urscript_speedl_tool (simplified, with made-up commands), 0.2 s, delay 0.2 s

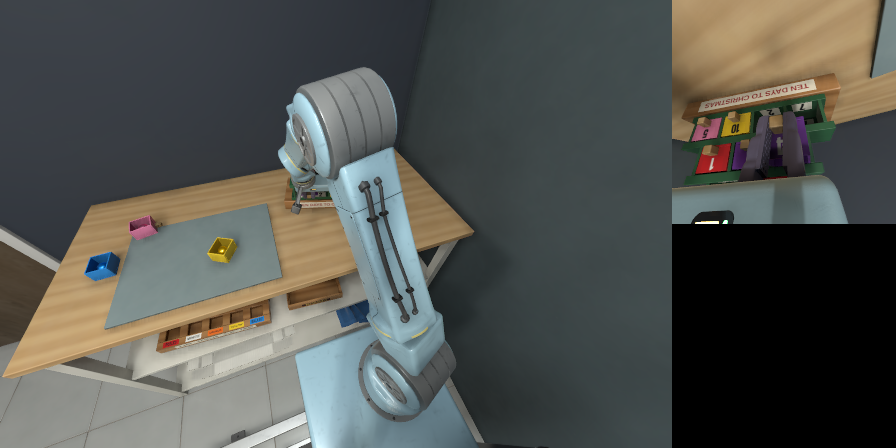R -94 497 568, -1 94 34, -100 0 -4, 14. Base. Camera 626, 0 75 66, 100 0 0

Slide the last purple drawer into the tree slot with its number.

speedl(in_tool([-0.015, -0.001, 0.007, 0.00, 0.00, 0.00]), a=5)
rq_move(255)
set_base([0.000, 0.000, 0.00])
